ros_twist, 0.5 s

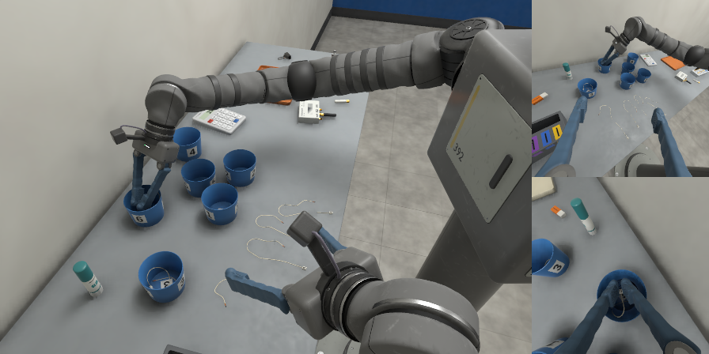R 735 -123 56, 33 45 -83, 81 -59 0, 4. L 432 142 242, 42 -70 -57, -83 -55 6, 124. Camera 448 427 678, 0 -71 -70, -100 1 0

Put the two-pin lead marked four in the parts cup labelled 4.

right_twist: {linear: {x: 0.000, y: 0.002, z: 0.000}, angular: {x: 0.00, y: 0.00, z: 0.00}}
right_gripper: {position: 0.019}
left_twist: {linear: {x: 0.000, y: 0.000, z: 0.000}, angular: {x: 0.00, y: 0.00, z: 0.00}}
left_gripper: {position: 0.124}
